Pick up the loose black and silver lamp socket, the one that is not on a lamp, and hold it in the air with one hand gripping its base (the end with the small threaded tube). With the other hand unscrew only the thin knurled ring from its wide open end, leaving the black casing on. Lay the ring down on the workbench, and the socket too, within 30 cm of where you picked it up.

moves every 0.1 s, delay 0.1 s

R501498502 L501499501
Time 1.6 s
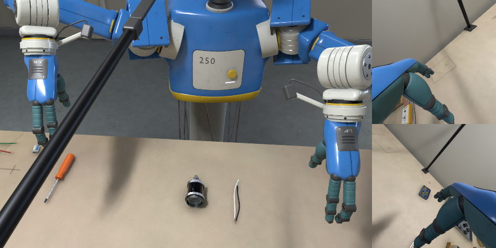C544 R435617371500600500502500400096t515488623i521606624m504606625e396592466 L564627337500600500498500600096t515512623i521394624m504394625e626617403

R501496502e499499498 L501496501
R501490501e499493498 L501490501e500491500
R501481501e499484498 L501481502e500483500
R501473502e499479497 L501473502e499476500
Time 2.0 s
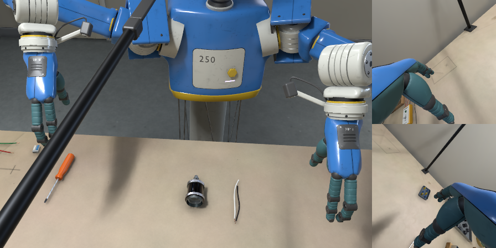C544 R435615371500600500502500400096t515488623i521606624m504606625e396591466 L564625337500600500498500600096t515512623i521394624m504394625e626615403

R501467502e499479495 L501468502e498473499
R501469502e499480494 L501469502e498473499
R500473501e499480496 L501473501e499476499
R501476501e499478498 L501476500e500477500
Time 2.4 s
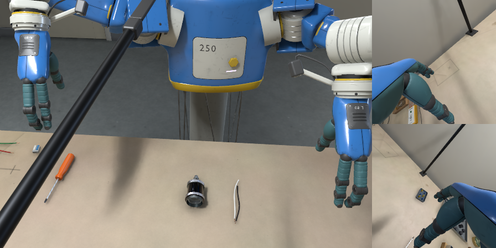C544 R435604371500600500502500400096t515488623i521606624m504606625e396582465 L564614337500600500498500600096t515512623i521394624m504394625e625605403

R501479501e500476501 L501479501e501479500
R501485502e501478503 L501486501e501484501
hold
hold
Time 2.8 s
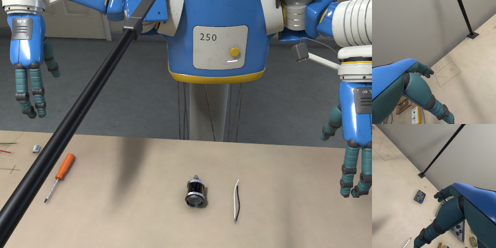C544 R435597371500600500502500400096t515488623i521606624m504606625e396572466 L564607337500600500498500600096t515512623i521394624m504394625e626597403

L501498501
hold
hold
hold
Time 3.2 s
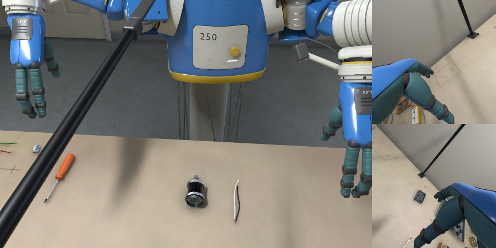C544 R435597371500600500502500400096t515488623i521606624m504606625e396571466 L564607337500600500498500600096t515512623i521394624m504394625e626597403

B495495505
B486487514
B475476526
B466466535
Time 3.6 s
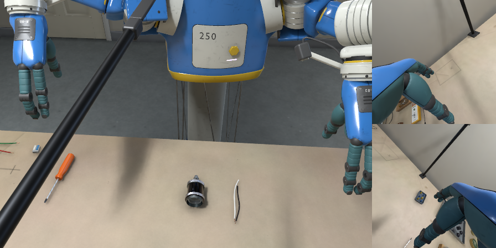C544 R437597371500600501504501400096t515488623i521606624m504606625e394571467 L566608340500600501496499600096t515512623i521394624m504394625e625597407

B460459542
B456456546
B456456546
L499500499 B459459543
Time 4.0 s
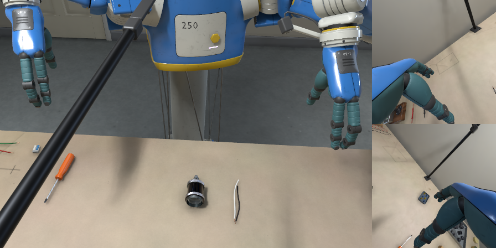C544 R433596379500600500516500401096t515488623i521606624m504606625e382571467 L565606364500600500484500599096t515512623i521394624m504394625e617596434

B465465537
B473474528
B483484518
hold
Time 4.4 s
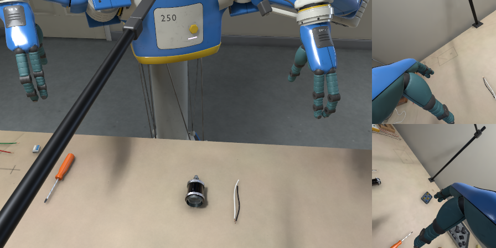C544 R428597383501600500526500403096t515488623i521606624m504606625e370572465 L562606381501600500474500597096t515512623i521394624m504394625e608597459

hold
hold
hold
hold
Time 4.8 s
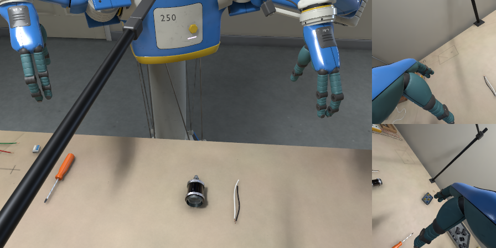C544 R431597383500600500527500404096t515488623i521606624m504606625e369572464 L565608381500600501473499596096t515512623i521394624m504394625e607597462

hold
hold
hold
hold
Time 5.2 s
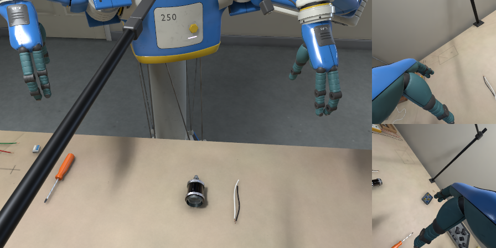C544 R430597383500600500526500404096t515488623i521606624m504606625e369571465 L563607382500600500473500596096t515512623i521394624m504394625e607597461

hold
hold
R501499502501503498500t500508501i500493501m500492500 L492506505499500503500t500492501i500507501m500508500
R500501500502507496500t500512501i500488501m500488500 L481514507498500507500t500489501i500512501m500512500
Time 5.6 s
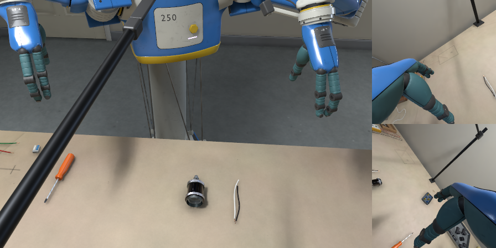C544 R430597383500600500526500404096t515488623i521606624m504606625e369571465 L564607382500600500473500596096t515512623i521394624m504394625e607597461

R500504498503511494500t500513501i500486501m500488500 L470525509496500514500t500493501i500512501m500512500
R500505497504514493500t500511500i500489500m500488500 L464531509494500519500t500495500i500504500m500505500
R501506497505515492500t500509501i500496501m500497500 L461535511493500523500t500496500i500501500
R501505497506515492500t500504500i500498500m500496500 L460537511493500525500t500485501i500508501m500503500
